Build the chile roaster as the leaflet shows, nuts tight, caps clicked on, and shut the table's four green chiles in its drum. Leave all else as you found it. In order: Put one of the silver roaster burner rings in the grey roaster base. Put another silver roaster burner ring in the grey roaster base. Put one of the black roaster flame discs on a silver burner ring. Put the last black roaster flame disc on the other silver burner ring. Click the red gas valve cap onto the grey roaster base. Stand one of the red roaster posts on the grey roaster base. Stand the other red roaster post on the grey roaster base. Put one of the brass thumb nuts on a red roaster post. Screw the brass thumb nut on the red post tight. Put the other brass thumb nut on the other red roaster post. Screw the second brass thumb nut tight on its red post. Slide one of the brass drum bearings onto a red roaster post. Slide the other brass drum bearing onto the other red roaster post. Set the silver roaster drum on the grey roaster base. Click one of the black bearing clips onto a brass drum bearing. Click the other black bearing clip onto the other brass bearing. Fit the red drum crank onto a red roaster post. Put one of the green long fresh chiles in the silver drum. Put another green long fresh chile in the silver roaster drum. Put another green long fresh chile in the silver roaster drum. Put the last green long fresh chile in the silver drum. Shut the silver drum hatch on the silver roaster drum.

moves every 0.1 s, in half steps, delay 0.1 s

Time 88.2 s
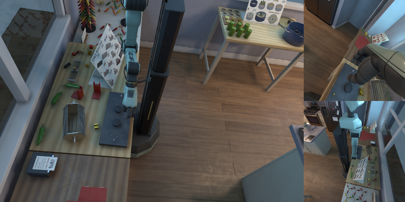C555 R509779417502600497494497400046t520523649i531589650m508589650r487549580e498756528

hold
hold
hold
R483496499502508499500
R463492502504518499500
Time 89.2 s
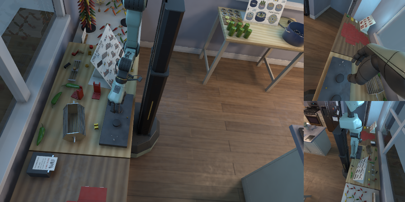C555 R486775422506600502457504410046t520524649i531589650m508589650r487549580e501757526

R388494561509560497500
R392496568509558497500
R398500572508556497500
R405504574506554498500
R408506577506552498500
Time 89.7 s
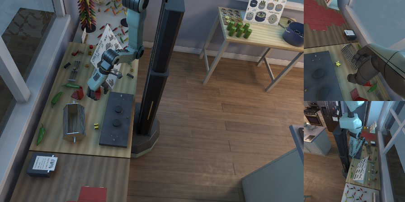C555 R457774440514599503417513446046t520524649i531589650m508589650r487549580e507757523

R410508579506552498500
R414510582506552498500
R417512585506552498500
R419514591504552499500
R420516594504552499500
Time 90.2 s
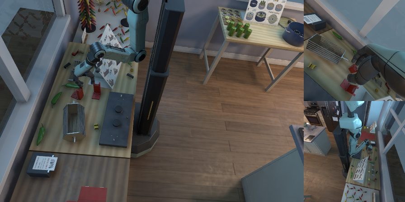C555 R436777460518598499403518487046t520524649i531589650m508589650r487549580e511757517

R420516601504554499500
R423516604504556501500
R426518605504556501500
R431518610504556499500
R436518612506556500500
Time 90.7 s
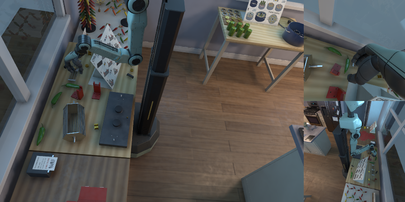C555 R413782490518598489411521541046t520524649i531589650m508589650r487549580e506758510

R443518614506556500500
R449518618504558501500
R456518620504558501500
R463518622506558498500
R472518623506558498500
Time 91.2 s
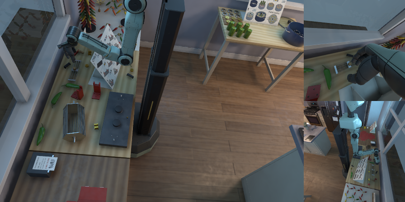C555 R399787522512598482446522581046t520524649i531589650m508589650r487549580e492758508

R481520625506560500500
R492522627506560500500
R503522628506558498500
R512522625505556496500
R523524623505556496500
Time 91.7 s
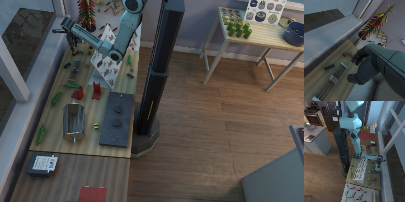C555 R396792556504598480498520598046t520524649i531589650m508589650r487549580e478756513

R531528623507556496500
R538532618507554496500
R543538614509554495500
R545546609509556495500
R543554597511556496500
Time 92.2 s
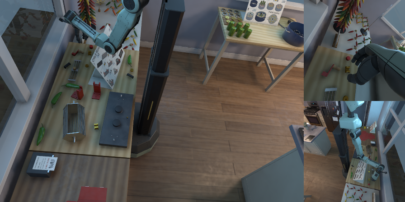C555 R405801589498599484548515586046t520524649i531589650m508589650r487549580e469752525

R538560580513550496500
R534564562513546494500
R525566542515540493500
R515566527515534495500
R506552513511524496500
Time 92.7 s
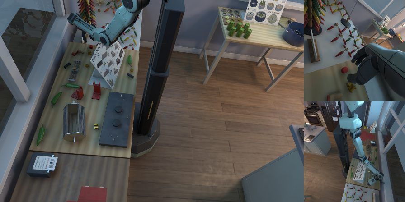C555 R414819607498600495581504558046t520524649i531589650m508589650r487549580e461746536

R503532503508514497500
R500516500506506498500
R500508500
hold
hold
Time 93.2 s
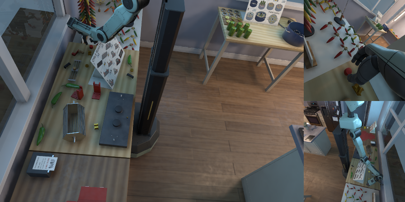C555 R415825608500600500586500550046t520524649i531589650m508589650r487549580e456743540

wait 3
R502514499
R502528499499502498500
R503532501
R501532502
R500528500
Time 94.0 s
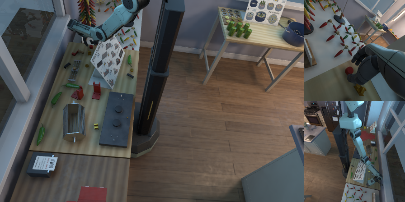C555 R415830608501600500587499549046t520524649i531589650m508589650r487549580e454741542

R500522500
R500514500
hold
hold
hold
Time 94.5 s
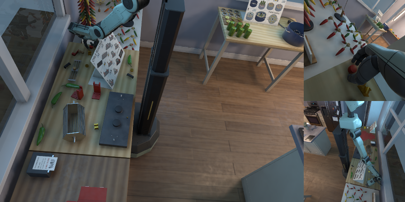C555 R415836609501600500587499549046t520524649i531589650m508589650r487549580e451739544

Rt500502500i500499500m500499500
Rt500505500i500495500m500495500
hold
Rt500505500i500495500m500495500
Rt500504500i500495500m500495500
Rt500504500i500495500m500495500
Rt500504500i500495500m500495500
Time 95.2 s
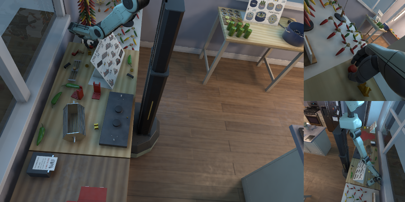C555 R415836609501600500587499550033t520530649i531582650m508582650r487549580e451739544

Rt499504500i500495500m500495500
Rt499501500i500495500m500495500
Rt500505499i500498499m500498499
Rt502518495i499494498m499494497r500500497
Rt503530490i498489496m499489495r500500496
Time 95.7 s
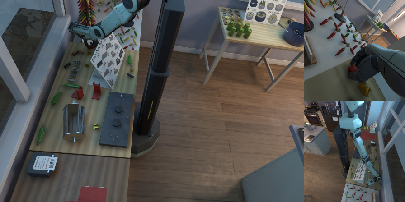C555 R415835609501600500587499549026t519532649i531576650m508576650r487549580e451739544

R500496500t503531489i498486495m499487494
R500478500i498484495m500485494r500500497
R500458500498498501500r500500497
R497438499497494499500r500500497
R497426497497488497500r500501497
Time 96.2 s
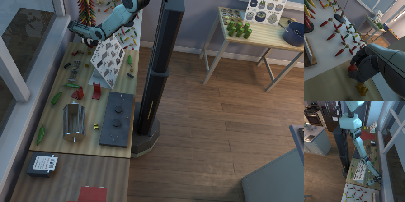C555 R415831609500600499587500550022t520535648i531576650m508576649r487549574e454741542

R489418493495482497500i497485495r500501497
R482414485496476499500
R478412480497470499500t504530489r500501497
R472414467500464500500
R466418456499460503500
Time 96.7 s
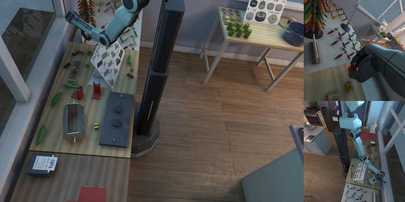C555 R412808606502600497575501566022t520535648i531576650m509576649r487550570e461747535

R465422440499456503500r500501498
R469428422497450503500
R473438401497446503500
R479450389497448503500
R485460381496450501500
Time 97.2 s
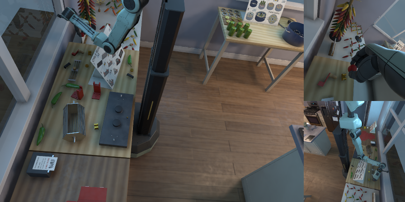C555 R404789590501600496545503589022t520535648i531576650m509576649r487551567e469753523

R489466375498454501500
R489472373499456503500
R491482372499460503500
R493490372498462501500
R495496371496464501500
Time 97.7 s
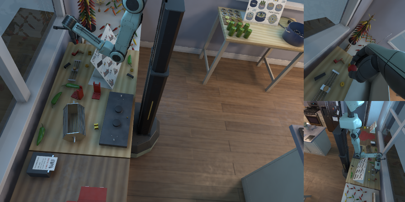C555 R400779553500600497499503600022t520535648i531576650m509576649r487551567e482757511

R492504370496466501500
R492514370498468501500
R495522373498470501500
R500532375497470499500
R505542384496470499500
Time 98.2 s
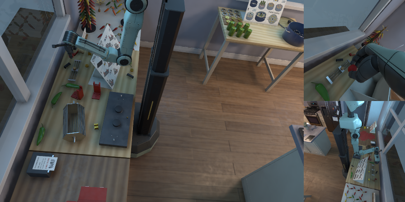C555 R398781518501600498468502595022t520535648i531576650m509576649r487551567e489758506

R510548404496472499500
R512546428496478501500
R512536454498484501500
R509524476497490499500
R503510491
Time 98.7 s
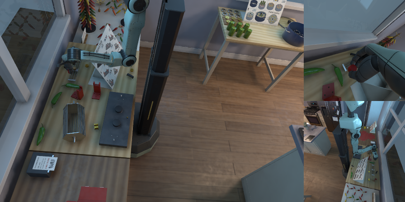C555 R401792496501600497449503586022t520535648i531576650m509576649r487551567e495758506

hold
hold
B500500501
B496500504
B487500512
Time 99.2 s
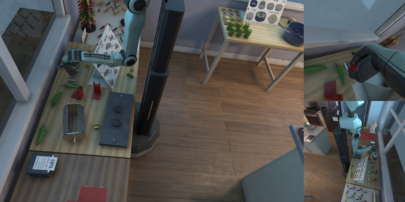C555 R401794494502600496446504584022t520535648i531576650m509576649r487551567e496758506

B476500521
B466499530
R508496498 B458499538
B451498543
B446498548
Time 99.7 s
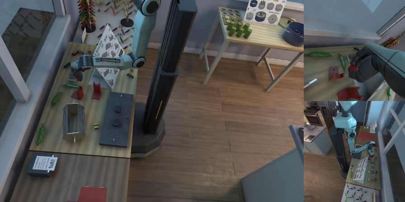C555 R421794482503600497438504578022t520535648i531576650m509576649r487551567e511758504

B443497550
B443497550
B444497548
B448498545
B453498540
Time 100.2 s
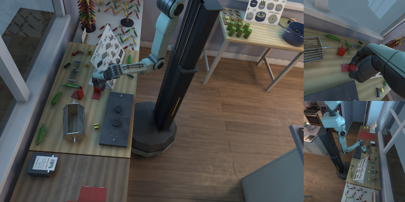C555 R458793465503600497424504565022t520535648i531576650m509576649r487551567e542758505

B460499534
B469499527
B479499519
R496502500 B490500509
hold
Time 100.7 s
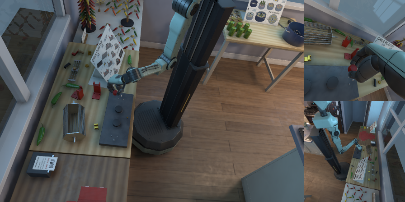C555 R481793460503600497417504556022t520535648i531576650m509576649r487551567e562758508

hold
R496502500
hold
hold
R513512487500492500500
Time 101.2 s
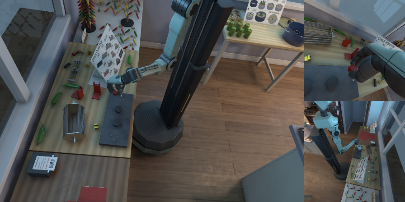C555 R480794460503600497417504556022t520535648i531576650m509576649r487551567e562758508

R524528474500482500500
R537544459502474502500
R548554446502466504500
R559564439500460504500
R563570439500460502500
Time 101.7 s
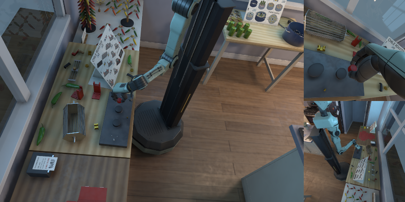C555 R489804450502600500407502536022t520535648i531576650m509576649r487551567e566758512

R557566444500462502500
R546556452498466502500
R530546470498476500500
R515536487498486500500
R504520496
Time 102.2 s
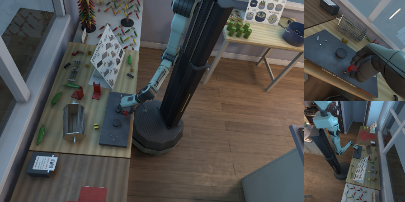C555 R501820438500600501400500507022t520535648i531576650m509576649r487551567e568758517

R500506500
hold
hold
hold
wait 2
R507504489498500500500
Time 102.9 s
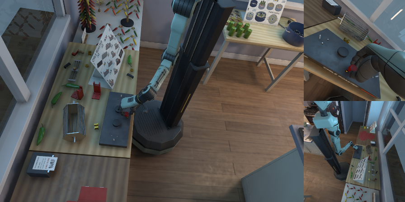C555 R502822437500600500400500506022t520535648i531576650m509576649r487551567e568758518

R512510479
R509510485498498500500
R502508496
R500508502
R500510502
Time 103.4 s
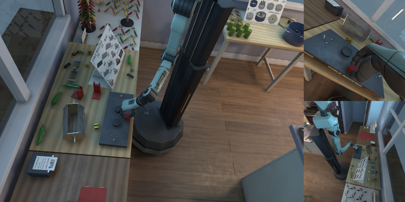C555 R503824434500600499400500505022t520535648i531576650m509576649r487551567e567758517

R500510500
R500514500
R500518500
R498512498
R500506500
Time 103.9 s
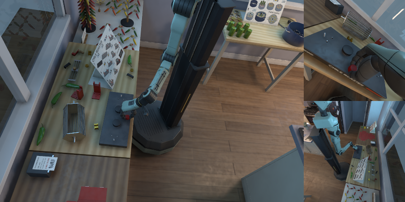C555 R503827434500600499400500505022t520535648i531576650m509576649r487551567e567758516

hold
hold
R500514500
R500522500
hold
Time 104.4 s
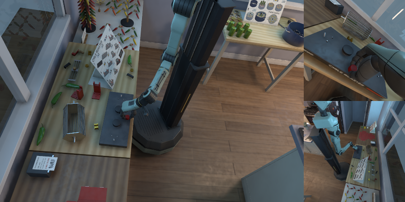C555 R503827434499600498400500505022t520535648i531575649m509576649r487551567e567758516

hold
hold
R500512500
R500504500
R500498500
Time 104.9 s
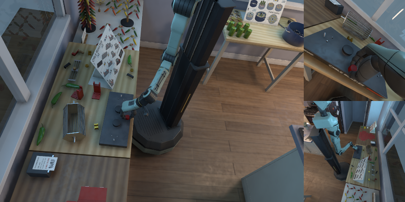C555 R503827434500600498400500505022t520535648i531575649m509576649r487551567e567758516

R500492500
R500492500
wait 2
R498496500t501516496i499492498m499493497
R498498498t500499500i500499500m500499500
R500498498i500501500m500501500
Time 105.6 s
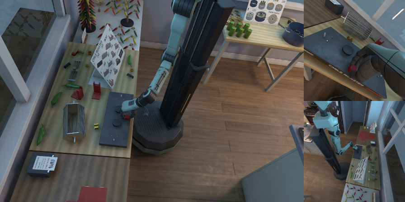C555 R503827434500600499400500505023t520534649i531576650m508576649r487551567e567758516

R500500500
Rt500500499i500501500m500501500
Ri500502500m500501500
Rt500496500i500505500m500505500r500500501
Rt500492501i500508500m500510500r500498506
Ri500508500r500497508
Rt500496500m500505500r500497508
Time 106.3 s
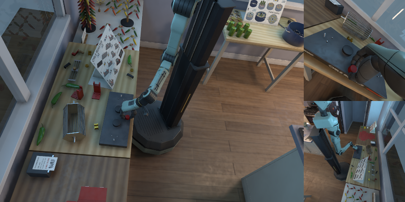C555 R503827434500600499400500505035t520528648i531582650m508583650r487551569e567758516

R500498500m500501500r500499506
R500488500r500500504
R500476500t500501500
R500472500r500500502
R500476500500498498500
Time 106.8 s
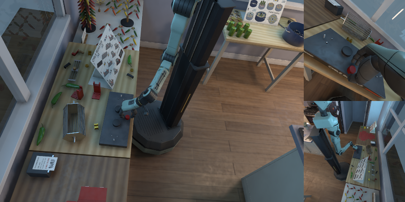C555 R503824434500600499400500505044t520525648i531587650m508588650r487548579e567758517

R502488502
R500496500500500500500
hold
hold
hold
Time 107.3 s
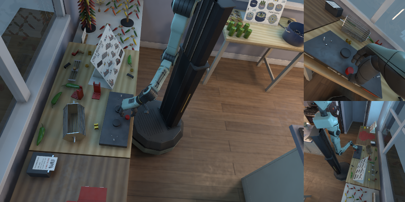C555 R503821434500600499400500505043t520525649i531587650m508588650r487548580e567758517

Rt500496501i499506501m499495498
Rt499484502i496518502m498480485
Rt500472501i495528501m499467461
Rt500471499i491528498m500473451
Rt501477497i493519496m501488460
Ri495509497m501497483
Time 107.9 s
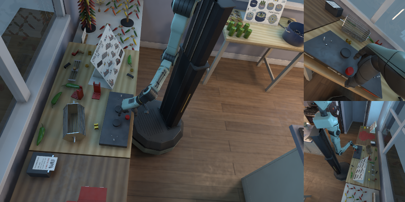C555 R503821434500600499400500505068t519498650i525616651m507554611r487548580e567758517

Rm501499493
Rm500500497
Rm500501497
hold
hold
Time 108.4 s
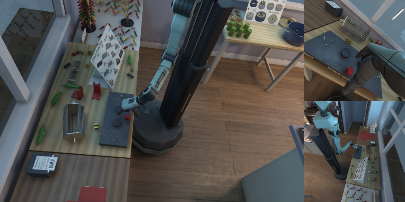C555 R503821434500600499400500505082t520487647i520623649m508552590r487548580e567758517

R489486509506500500500t499507501i499497501
R472472520512500501500t499511501i499493501
R451462532520502502500t500513501i500490501
R432462545528502504500t500511500i500491499
R415466553532502503500t500511500
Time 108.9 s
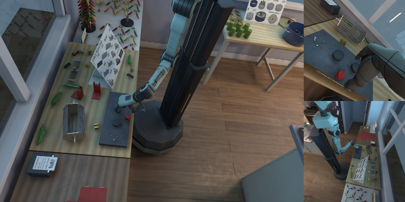C555 R495814440499600510400499505064t520499649i519612651m508553590r487548580e567758514

R409474563536502503500t500510500i500495499
R406478569538502501500t500511500i500493500
R406480573538502501500t500504500i500490500
R408482575538502501500t500503500i500494500
R412484577538502499500t500503500i500495500
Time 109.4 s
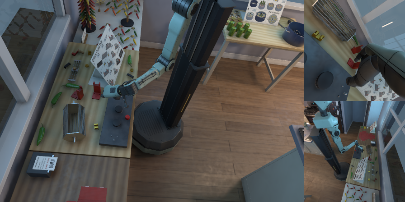C555 R471808460500591541400497506045t520513649i519601650m508553590r487548580e559758504

R413484581536502497500t500507500i500493500m500500499r500500499
R417484582534504497500t499500500i500499500m500499500r500501500
R426492578532502497500t500503500i500496500m500499500
R436502569530502496500t500498500i500501500m500500501
R456514547524502498500i500501500
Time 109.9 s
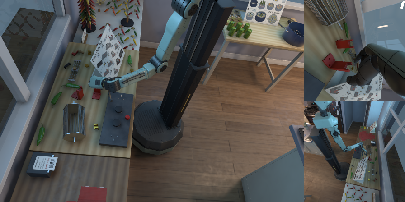C555 R451804481505575566400499508039t519516649i519596650m508552590r487549580e546756497

R476520524518500497500
R489516509512498499500r500499500
R498508504
hold
hold
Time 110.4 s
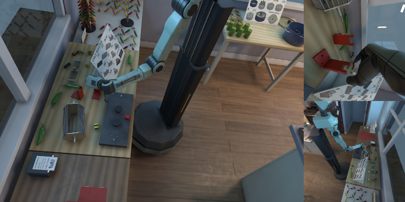C555 R444807488507565576400500509040t519516649i519597650m508552590r487548580e540754494

hold
hold
hold
R500520500502500500500
R500540500
R500546500
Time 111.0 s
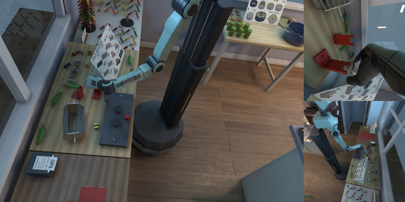C555 R444808489507564576400500509040t519516649i519597650m508552590r487548580e540754494

R500544500
R502540500
R502532500
R500518500
hold
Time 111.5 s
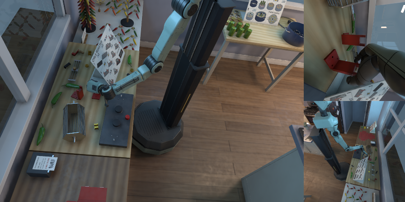C555 R444820489507564577400500509040t519516649i519597650m508552590r487548580e538753492

hold
hold
Rt500503500i500496500
Rt500505500i500495500
Ri500495500
Rt500504500i500495500
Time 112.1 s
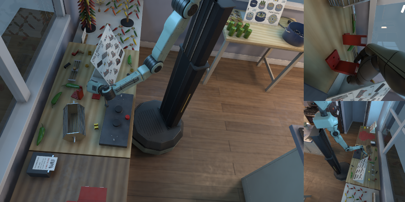C555 R444821489507564576400500509035t519519649i519593650m508552590r487548580e538753492

Rt500504500i500495500
Rt500504500i500495500
Rt500504500i500495500
Rt500499500i500501500
Rt501510498i501490498m500500498r500501498
Rt502522495i503478495m500499496r500500496
Rt503532491i505469491
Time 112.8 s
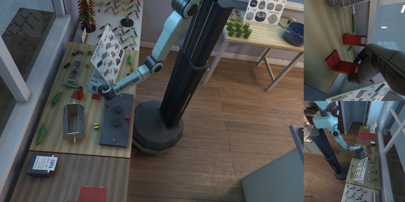C555 R444821489507564576400500509026t519524648i520587650m508552589r487549579e538753492

Rt503530492m500500496r500500496
R500490500t502531492i504469491m500500496r500500497
R500470500m500500496r500500497
R500458498498488500500t502531491m500500496r500501497
R500460494496468498500
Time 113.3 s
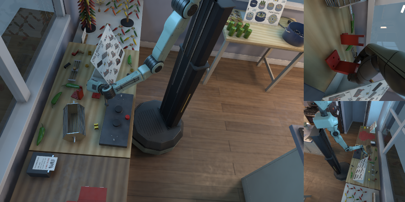C555 R444816489506564576400500508025t520525648i520585650m508552582r487548573e539753492

R503468490496450496500m500500496r500501497
R499472484496440496500
R498478480496436496500m500501497r500501497
R496480476496438496500
R496482476496442498500
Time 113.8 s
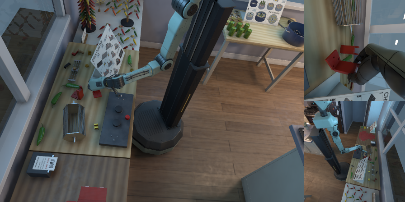C555 R442809484472568568409504458025t520525648i519586650m508553577r487550569e556758505

R498482478498448498500m500501499r500501499
R501484482498452498500
R501486482498456500500
R499488482498458500500
R499492482500460500500
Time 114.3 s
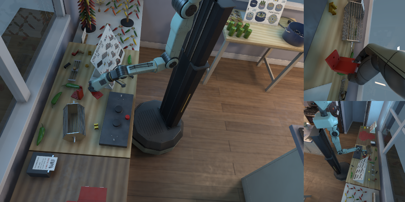C555 R441805477446569548438505422025t520525648i519586650m508554576r486551567e566758511

R499492482500462500500
R501494484500462500500
R501494482498462500500
R503496482498462500500
R501496484498462502500
